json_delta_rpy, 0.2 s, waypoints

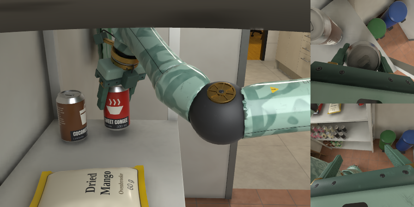R 373 -79 261, 33 67 -67, 89 -46 -3, 110. L 666 401 84, 42 -2 -91, -8 -100 -1, 65. Camera 75 818 361, 68 -64 -37, -69 -73 0

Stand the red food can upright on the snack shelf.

{"right": {"position": {"x": -1.2, "y": -0.5, "z": 0.4}, "rotation": {"roll": 0.0, "pitch": -0.1, "yaw": 0.0}}, "left": {"position": {"x": -54.9, "y": -58.2, "z": 0.0}, "rotation": {"roll": -0.3, "pitch": -0.2, "yaw": -0.7}, "grip": 0.50}}
